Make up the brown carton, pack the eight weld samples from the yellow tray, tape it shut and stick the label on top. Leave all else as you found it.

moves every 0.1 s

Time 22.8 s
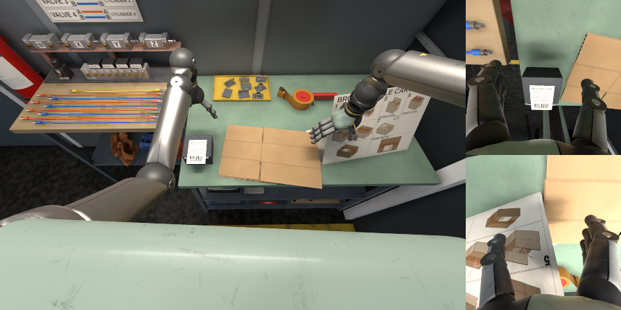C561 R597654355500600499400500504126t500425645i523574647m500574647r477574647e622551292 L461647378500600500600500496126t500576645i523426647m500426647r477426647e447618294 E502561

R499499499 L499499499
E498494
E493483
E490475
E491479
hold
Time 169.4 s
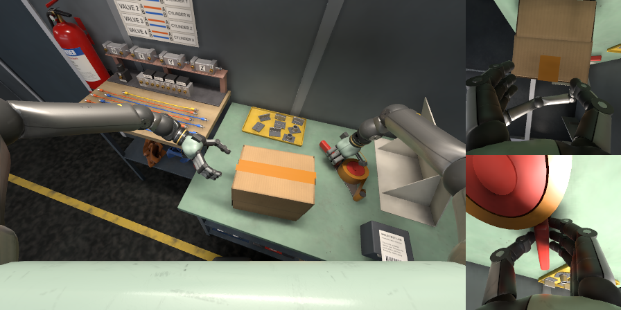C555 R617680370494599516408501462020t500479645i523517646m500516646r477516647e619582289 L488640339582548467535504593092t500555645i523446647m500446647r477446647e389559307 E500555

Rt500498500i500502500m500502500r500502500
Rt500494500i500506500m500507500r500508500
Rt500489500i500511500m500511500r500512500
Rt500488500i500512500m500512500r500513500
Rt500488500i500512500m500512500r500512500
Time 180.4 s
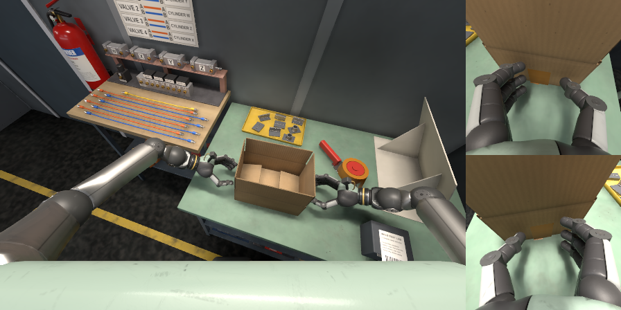C555 R577671324420548535538496593059t500460646i523536646m500537646r477538646e624607231 L496670344588548495492504400057t500538645i523463646m500463646r477463646e398611285 E500555

Rt500500499i500502500 Lt500502500
hold
R500498499i500501500 L498498499t500499500i500501500m500501500r500501500
R509486497 L488485502501501500500t500495500i500504500m500505500r500504500e490490503
R519471494 L475470506501502501500t500492500i500508500m500508500r500508500
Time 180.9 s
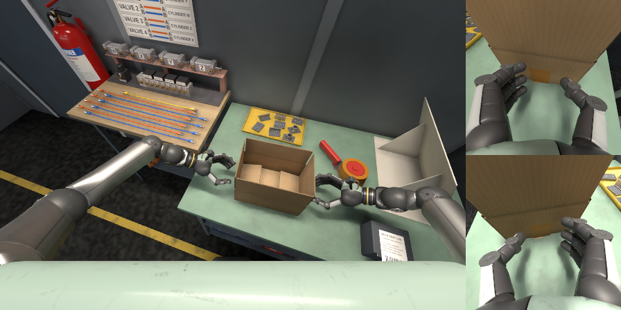C555 R580667323420548535538496592059t500460645i523537646m500537646r477538646e625606230 L492666345587548495491505400054t500537645i523465647m500465646r477465646e396610285 E500555

R518470493 L467470508504505502500t500489500i500510500m500510500r500510500
R509481495 L467480507507510503500t500488500i500512500m500511500r500511500
R503490498 L467487508509513504500t500492500i500507500m500507500r500507500
R501495500 L466491510509515505500t500493498i500504499
R500496500 L466492509510516505500t500500501i500501500m500500501r500500501
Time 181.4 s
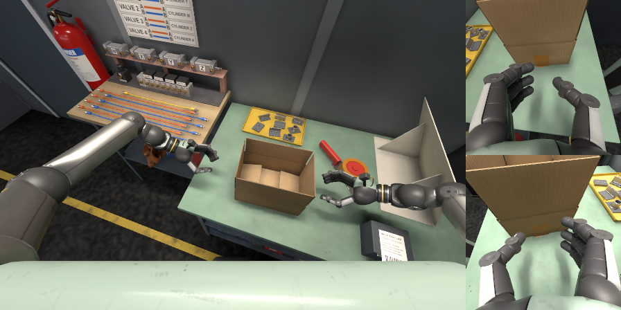C555 R585660322420548535538496592059t500460645i523537646m500537646r477538646e628601227 L474658350582556485470518406031t500524644i523476646m500476646r477476646e391597293 E500555

R499495499 L467491508510516505500t500498500i500503500m500503500r500502500e500466524
R499495498 L466492507510515506500t500495499m500503499r500503499e499461523
R499495498 L465492508511515506500t500481493i500510497m500511497r500511497e501460522
R499496498 L467492508510515505500t500499500i500501500m500502500r500502500e505462520
R499496499 L467492509510515505500t500497500i500503500m500502500r500502500e507464519
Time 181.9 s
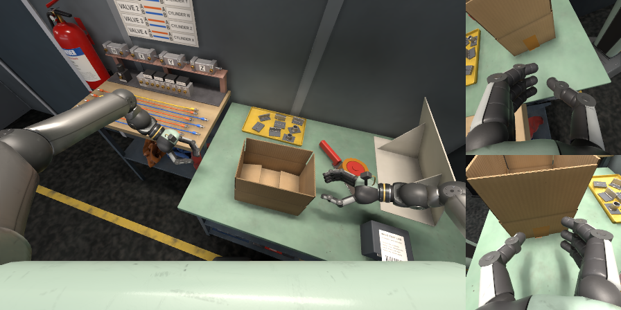C555 R585657322420548535538496592059t500460645i523537646m500537646r477538646e629600226 L456654354570567475444531423016t500516642i523482645m500482646r477482645e390577303 E500555

R500495499 L467492508511515506500t500507504i500497502m500497502r500497502e507466517
R500495499 L468492507510515506500t500505502m500498501e510468514
R499496499 L468492507510515505500r500499501e510469514
R499496499 L467492507510515505500e510473511
R499495499 L467492507510515506500
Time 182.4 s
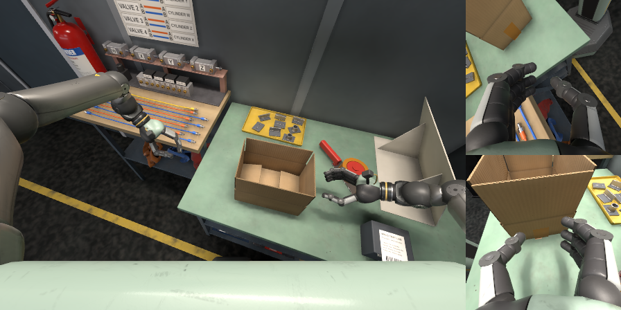C555 R585655322420548535538496592059t500460645i523537646m500537646r477538646e629600226 L438650359556578472422537449024t500522645i523480647m500480647r477480647e393560310 E500555

R499495499 L467492507510515506500
R500496499 L467492507510516506500
R500496499 L467492507511515506500
R499495499 L468492506511515505500
R499495498 L468493506510515505500
